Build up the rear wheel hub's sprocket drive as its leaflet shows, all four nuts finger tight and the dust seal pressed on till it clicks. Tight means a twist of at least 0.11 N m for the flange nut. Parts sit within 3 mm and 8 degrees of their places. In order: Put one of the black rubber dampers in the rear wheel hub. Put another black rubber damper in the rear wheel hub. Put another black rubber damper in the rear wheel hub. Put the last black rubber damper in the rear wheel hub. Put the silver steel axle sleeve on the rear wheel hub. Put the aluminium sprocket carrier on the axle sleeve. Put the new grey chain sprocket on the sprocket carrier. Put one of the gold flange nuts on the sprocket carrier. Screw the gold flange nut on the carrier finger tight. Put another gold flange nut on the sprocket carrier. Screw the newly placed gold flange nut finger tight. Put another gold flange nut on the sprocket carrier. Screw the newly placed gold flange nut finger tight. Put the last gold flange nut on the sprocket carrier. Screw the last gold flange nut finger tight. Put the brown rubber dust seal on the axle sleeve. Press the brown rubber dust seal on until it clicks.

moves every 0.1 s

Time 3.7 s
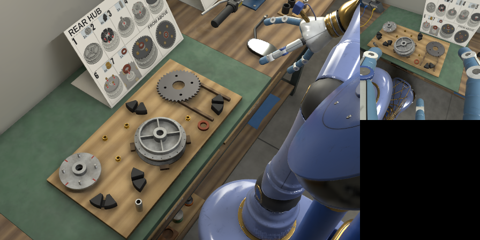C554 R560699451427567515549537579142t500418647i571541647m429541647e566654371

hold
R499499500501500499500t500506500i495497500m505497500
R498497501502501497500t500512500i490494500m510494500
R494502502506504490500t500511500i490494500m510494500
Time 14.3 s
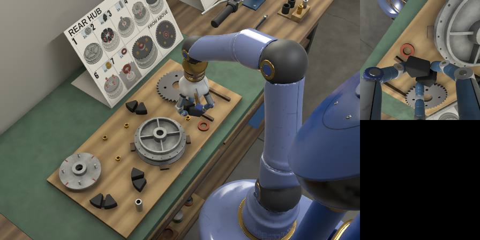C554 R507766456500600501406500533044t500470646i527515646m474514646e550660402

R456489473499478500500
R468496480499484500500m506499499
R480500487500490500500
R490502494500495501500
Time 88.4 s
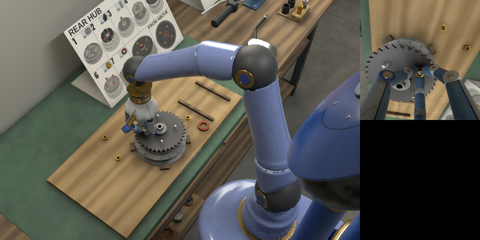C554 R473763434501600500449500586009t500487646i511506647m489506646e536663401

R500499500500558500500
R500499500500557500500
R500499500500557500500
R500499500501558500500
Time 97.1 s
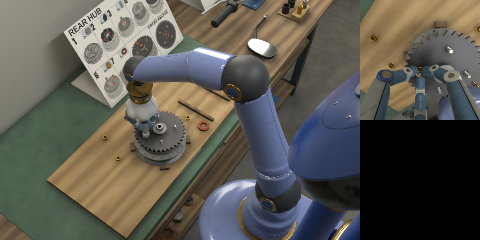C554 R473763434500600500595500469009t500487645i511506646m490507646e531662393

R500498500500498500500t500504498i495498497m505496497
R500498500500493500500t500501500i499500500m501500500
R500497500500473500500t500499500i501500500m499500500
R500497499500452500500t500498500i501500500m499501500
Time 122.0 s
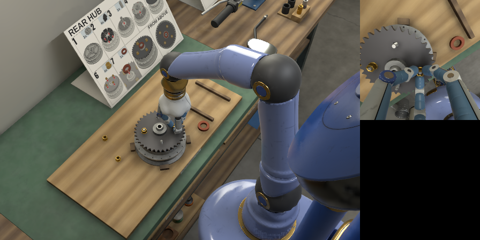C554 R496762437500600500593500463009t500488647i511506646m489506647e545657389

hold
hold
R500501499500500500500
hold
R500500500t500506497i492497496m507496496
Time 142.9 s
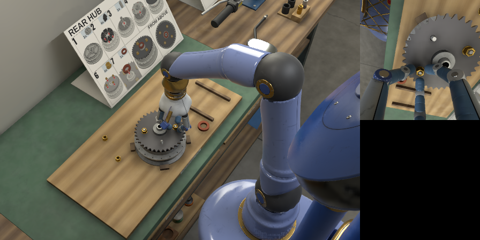C554 R496763437500600500433500575021t500482647i516509646m484509647e546657390

R500500500500445499500
R500500500500445499500
R500501500499445500500
R501502500499446500500e504501506
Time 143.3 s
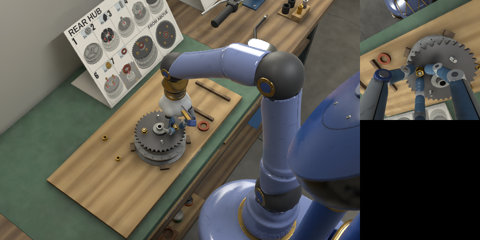C554 R496763437500600500401500489021t500482647i516509646m484509647e547657391

R500502500500449500500
R500501500500469500500
R500500500500489500500
hold
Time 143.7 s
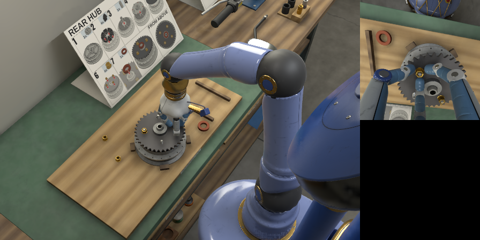C554 R496763437500600500418500443021t500482647i516509646m484509647e548658392

hold
R500500500500499500500t500503500i498499500m503498500
R500500500500501500500t500505500i496498500m505497500
R501500500500520500500t500505500
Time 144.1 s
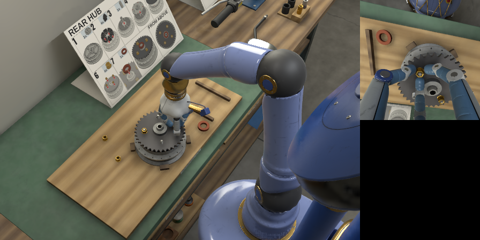C554 R496763438500600500418500443017t500484647i515508646m486508647e548658392

R500500500500541500500t500505500i496498500m505497500
R500499500500550500500t500505500i496498500m501499499
R500500500500552500500t500502499i498499499m503497498
R500500500500552500500t500505496i493496496m507495495
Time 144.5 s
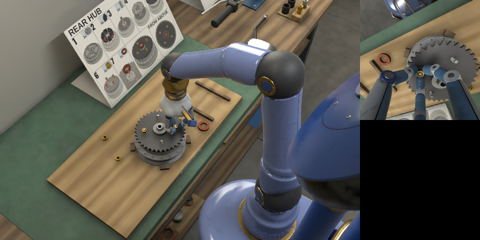C554 R496763438500600500400500500012t500487648i512507647m488508648e547657391

R500500500500552500500t500509495i489494493m512492493
R500500500500553500500t500510495i488493493m513491493
R500499500500552500500m512492493
R500499500500552500500
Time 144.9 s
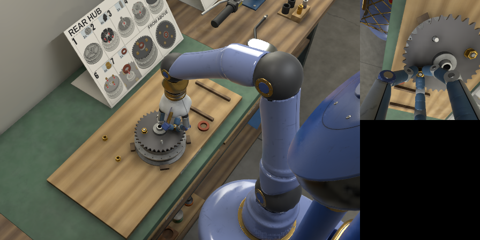C554 R496764437501600500430501572010t500488646i512506646m489507646e546657391

R500499500501553500500
R500499500501553500500
R500499500500552500500
R500499500500552500500
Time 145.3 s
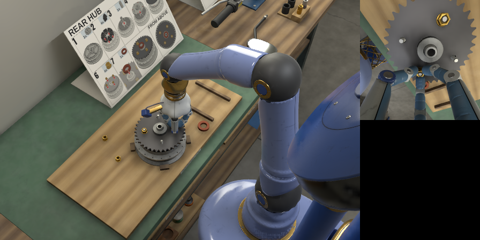C554 R496764437501600500514500599010t500488646i512506646m489507646e545657390

R500499500500552500500
R500499500501552500500
R500499500501552500500
R500499500500552501500
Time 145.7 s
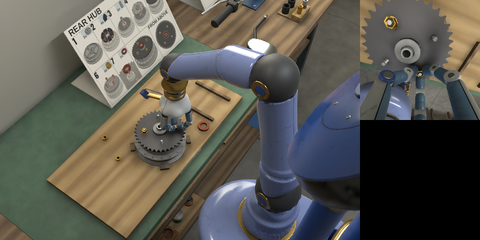C554 R496764437501600500581499559010t500488646i512506646m489507646e544657389

R500499500500549501500
R500499500500530500500
R500499500500510499500
Rt500508496i490496495m509494495
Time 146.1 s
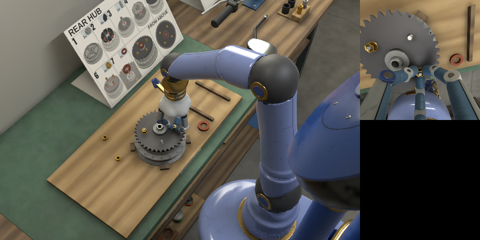C554 R496764438501600499599499516010t500488646i512506646m489507646e544657389

Rt500506497i492497496m507495496
hold
hold
R501499500i492496496
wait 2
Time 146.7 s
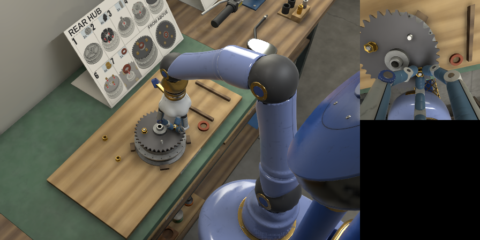C554 R496764438501600500599499516010t500487646i511507646m489507647e544657389

R501498500500498500500t500504498i496498498m504497498
R501497500500493500500t500501500i500501500m500501500
R501497500500476500500t500499500i501501500m499501500
R500497500500457500500t500499500i501501500m499501500
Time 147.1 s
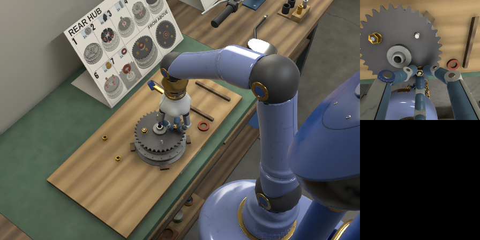C554 R496763438501600500591499542013t500485647i512507646m488507647e544657388

R500498500500449500500t500498499i502501500m498501500
R500498500500447500500t500498499i503501500m497502500
R500499500500447500500t500497500i502501500
R500500500499447500500t500498500
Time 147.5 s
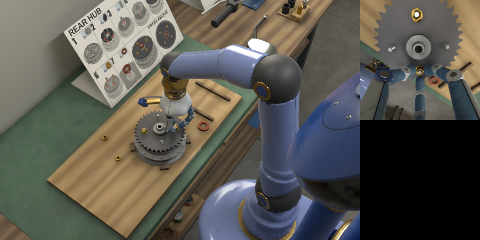C554 R496762438501600500532499595018t500483646i515508646m485509647e545657388

R500500500499448500500i501501500
R500500500500448500500m499500500e504500504
R500500500500447500500
R500500500499447500500
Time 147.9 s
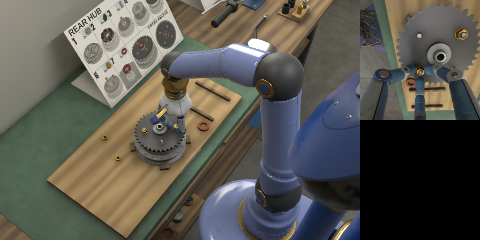C554 R496762438501600500463500593020t500482646i515509646m484509647e546657390

R500500500500448500500
R500499500500447500500
R500499500500447500500
R500500500500448499500
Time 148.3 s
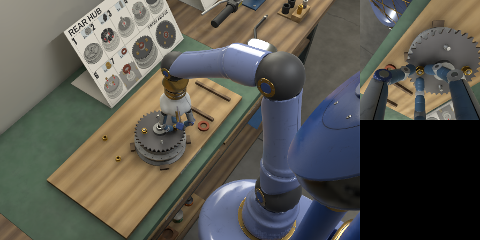C554 R496762438500600500404500528020t500482646i515509646m484509647e547657390

R501500500500447499500
R500500500499451500500
R500500500499470500500
R500500500500490500500
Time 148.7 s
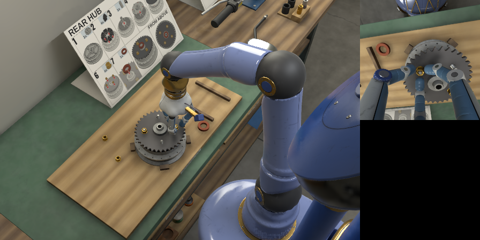C554 R496762438501600500404501471020t500482646i515509646m484509647e547657391

hold
hold
R500500500500496500500t500505500i497498500m505497500
R500500500500493500500
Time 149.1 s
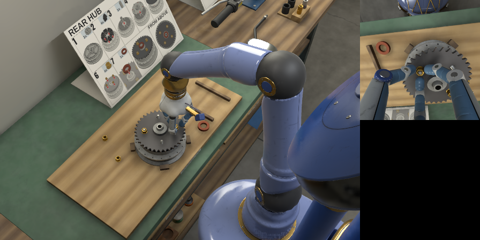C554 R496762438501600500405501467017t500484646i514509646m486508647e547657391

R500500500500495500500i497498500
Rt500504500i496498500m504498499
Ri496498500m501500499
Rt500507496i491495495m511494494
R500502499t500513492i483490488m520489487
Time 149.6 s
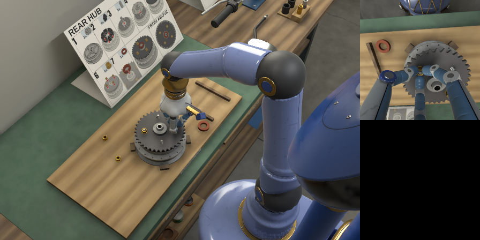C554 R496762438501600500406501465010t500488647i511507647m488507647e548657391

R500504500500504500500t500513492
R501504500500522500500t500506497i491495494m511494493
R501504500500542500500t500506497i490494494m512493493
R501504500500552500500i489494493m513493492
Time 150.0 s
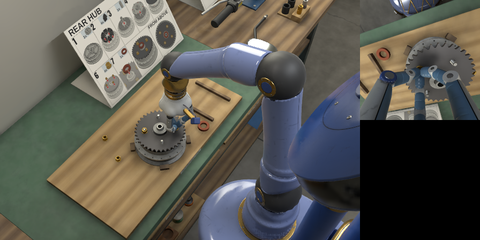C554 R496762438500600500400500496001t500493644i508504644m492504644e547657391

R501504500500554500500t500508496i488493492m514492491
R501504500500553500500t500508495i487493491m515492490
R501504499499553500500t500509495i486492490m516491489
R501504499499553500500t500510494i485491489m517490488
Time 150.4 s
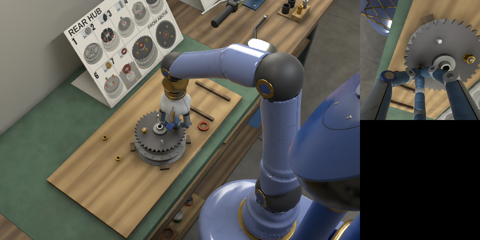C554 R496762438500600500429500570001t500493643i508505644m492504644e546657390

R501504500500550500500
R501504499500531500500t500511493i483490488m519489486
hold
R501504499500502499500t500513492i481489486m521488485
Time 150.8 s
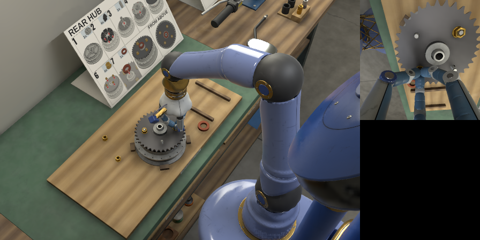C554 R496762438500600500468500595001t500493643i508505644m492504644e546657389

Ri480489485m522488484
Rt500514491i480488484m523487483
R501504499499502500500t500515491i479488484m523487482
R501504499499516500500t500516490i478487483m524486481
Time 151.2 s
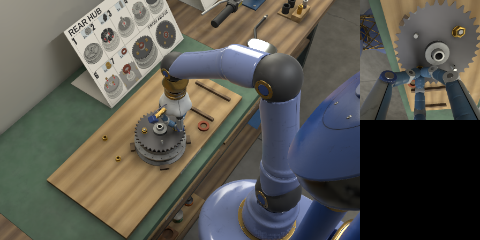C554 R496762438500600500470500595001t500493643i508505644m492504645e546657389

R501504499500530500500i477487482m525486480
R500504499500532500500t500517489i476486481m526485479
R500504499500527500500t500518488i475486480m527485478
R500504499500515500500
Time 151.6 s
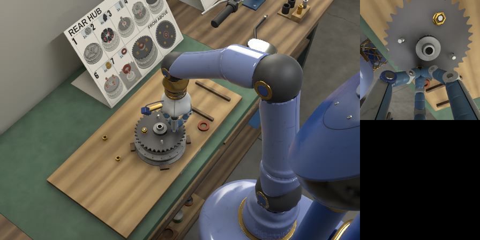C554 R496762438500600500513500599001t500493643i508505644m492504645e545657389

hold
R500504500499501499500
hold
hold
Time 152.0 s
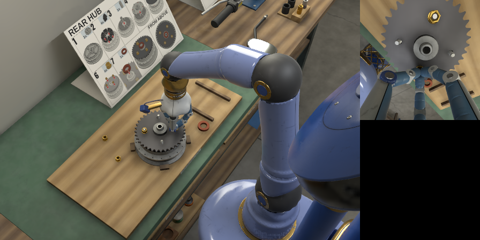C554 R496762438501600500517500599001t500493643i508504644m492504645e545657389

R500504499500513500500
R500504499500524500500
R500504499500524500500
R500504499500520500500
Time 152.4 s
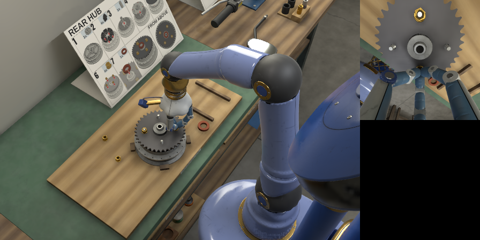C554 R496762438501600500541500591001t500493643i508504644m492504645e545657389

R500504499500512500500
hold
Rt500517489i476486481m526485479
hold
R500504500500502500500
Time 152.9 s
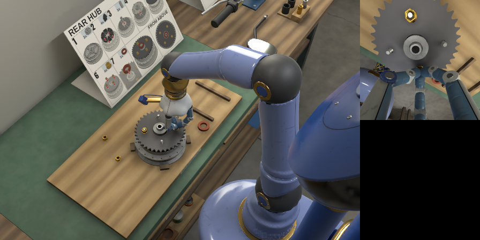C554 R496762438500600500550499586001t500493643i508504644m492504645e545657388

R500504500500507500500
R500504500499512500500
R500504500499512500500
R500504499500510500500
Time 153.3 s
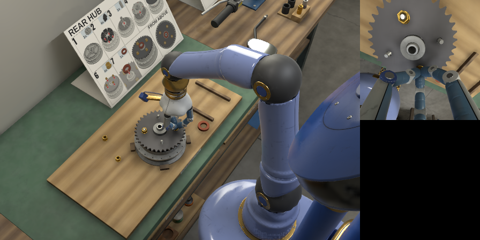C554 R496762438500600500561500579001t500493644i508504644m493504645e545657389

R500504499500506500500
Rt500517489i476487481m525486480
hold
hold
R500501500t500514491i479489484m521487483
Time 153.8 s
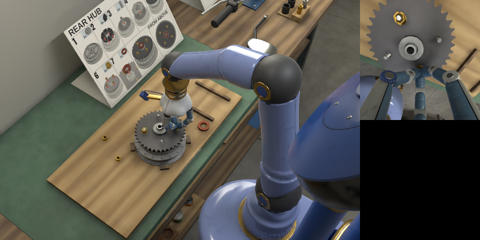C554 R496762438500600500565500576001t500493644i509504644m493505645e545657388

R500498500t500505497i489495493m510494492
R499491499t500493501i502503500m496502500
R497483498500497500500t500489503i507505502m491505502
R486482495500481500500i509506503m490506503
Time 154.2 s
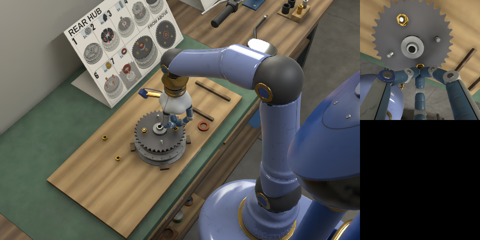C554 R496759437500600500563500577007t500487645i509505644m491505644e546657387

R474487492500463500500m493504502
R468495489500454500500i503502501
R466501487500452500500e488505513
R465504487500451500500
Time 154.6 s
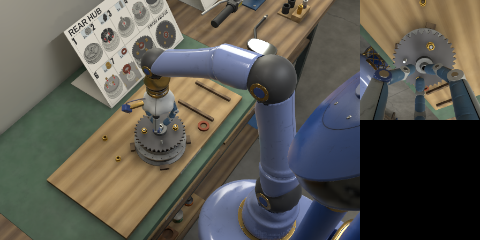C554 R482756432501600500503500600021t500481647i516509646m484509646e542658390

R466507488500451500500
R466509488499451500500
R466511488499451500500
R466514488500451501500
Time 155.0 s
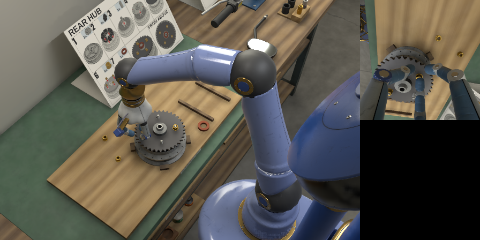C554 R467759427502600500434501575021t500481647i516509646m484509646e533662397

R466518487500452501500
R468526488500455500500
R473532490500461501500
R485528494500477501500
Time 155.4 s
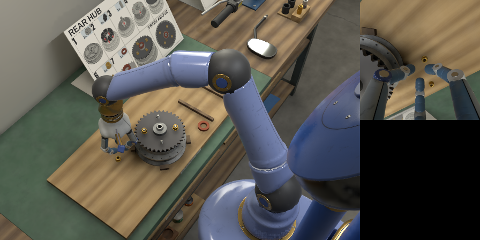C554 R453771422502600500401501516021t500481647i516509646m484509646e523670405

R496521498500492501500
R500511500
R500503500
hold
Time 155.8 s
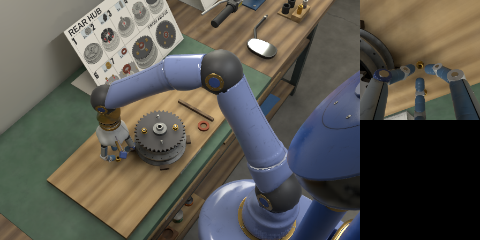C554 R452776422501600500400501509021t500481647i516509646m484509646e520672407

hold
R501504501500499500500
R501509500500498500500
R500511500500498500500
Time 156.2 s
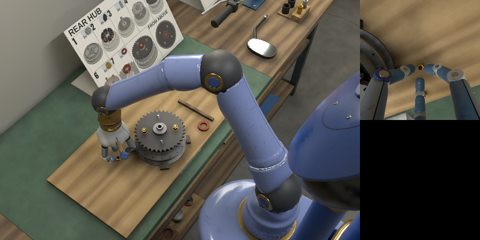C554 R452778422501600500400501508021t500481647i516509646m484509646e520673407

R500510500
R501509500
R500508500
R500505500
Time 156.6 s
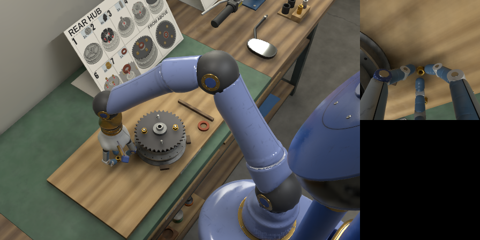C554 R452783422501600500400501507021t500481647i516509646m484509646e518674408

R500502500
hold
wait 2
Rt500503500i498499500m502499500
Rt500506500i496498500m504498500
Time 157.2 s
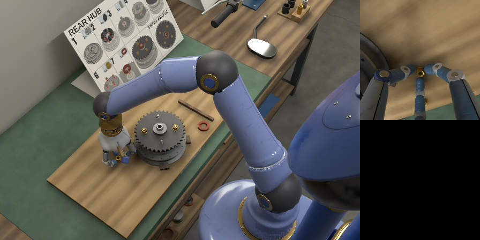C554 R452783422501600500400501507019t500483647i515509646m484509646e518674408

hold
Rt500506500i496497500m504498500
Rt500506500i496497500m504498500
Rt500501500i500499500m502499500
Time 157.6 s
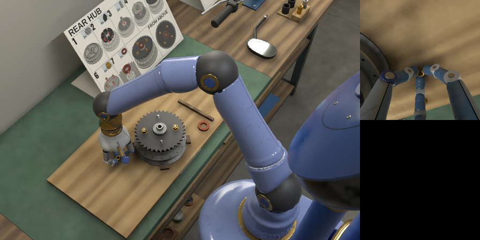C554 R452783422501600500400501507011t500488648i512507647m488508647e518674408

Rt500504497i496497497m504497497
Rt500507496i491495495m508495495
R500499500t500508495i490494494m509494494e502501504
R500493500
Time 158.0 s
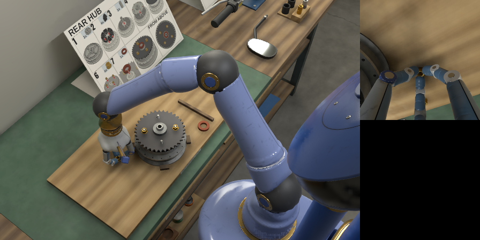C554 R452783422501600500400501507009t500489646i512507646m489507646e518675409

R501484500500498500500
R505470500500489500500i491495495
R511461501500479500500m508495496
R517464502499468499500
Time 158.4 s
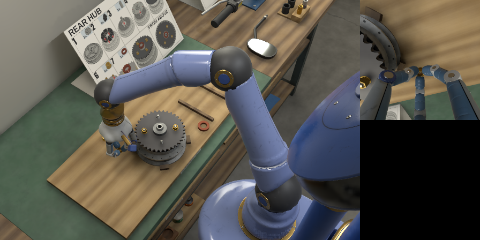C554 R455769422500600501401500484009t500489646i511507646m489507646e525670407

R521471502499459499500
R523479502500455499500
R523485502500455499500
R523489502499455499500
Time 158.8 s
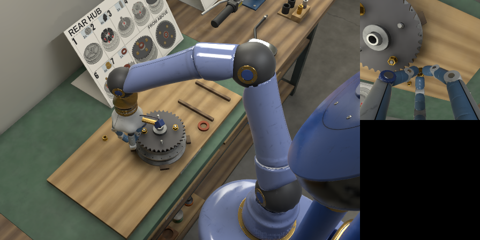C554 R465760423501600500434501425009t500489646i511507646m488507646e536664405

R523491502499455500500
R523493502500455500500
R523494502500455499500e520495498
R523496502500455499500
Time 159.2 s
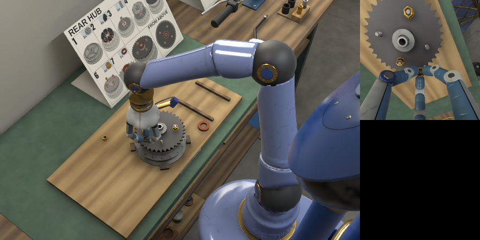C554 R476757424500600500496500400009t500489646i511507646m488507646e545661403

R523498502500455499500
R521500501499458499500
R519501502499462499500
R514502502500472500500
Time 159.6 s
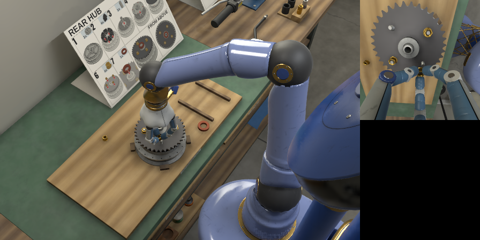C554 R484757424501600500550499413009t500489646i511507646m488507646e553660401

R508503500500483500500
R504502500500492499500t500507497i492494495m509496495
hold
R500500500
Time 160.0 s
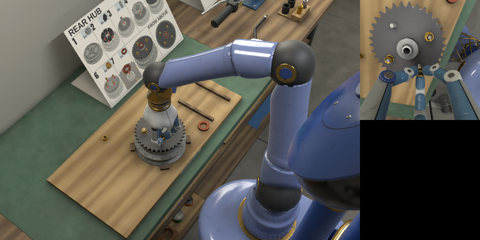C554 R486758424501600500563499422009t500488646i512506646m489507646e555659401

hold
hold
hold
R499503500
R499507501
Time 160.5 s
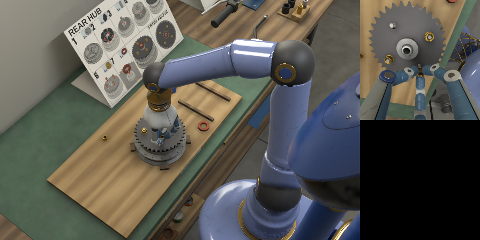C554 R486759424501600500563499422009t500488646i512506646m489507646e554660402

R499508501500500501500
R500506500
R500505500i490496495m508495496
R500504500
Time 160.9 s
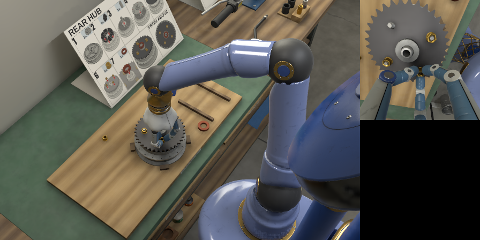C554 R486761425500600500563500422009t500488646i512506646m489507646e554660404

R500502500500501500500
R501500500500507500500
R501500501500526500500
R501500501500546500500
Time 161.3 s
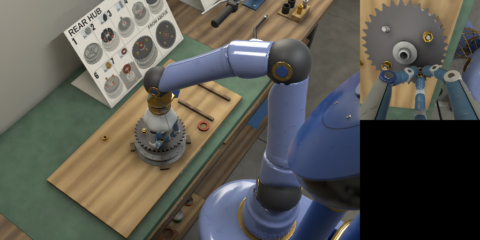C554 R486762425500600500554500416009t500489646i511507646m488507646e553660402

R501500500500555500500
R501500500500556500500
R501500500500557500500
R501500500500556500500
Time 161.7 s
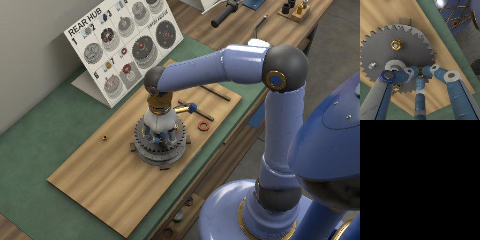C554 R486762425500600500465500407009t500489646i511507646m488507646e550658396

R501500500500556500500
R500500500500556500500
R500500500500556500500
R500500500500557500500
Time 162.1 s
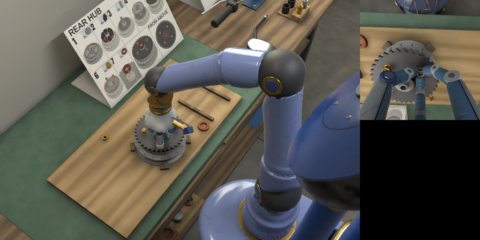C554 R486762424500600500406500466009t500489646i511507646m489507646e548657392

R500500500500556500500i491495495m508493495
R500500500500556500500
R500500500500557500500
R500500500500557500500
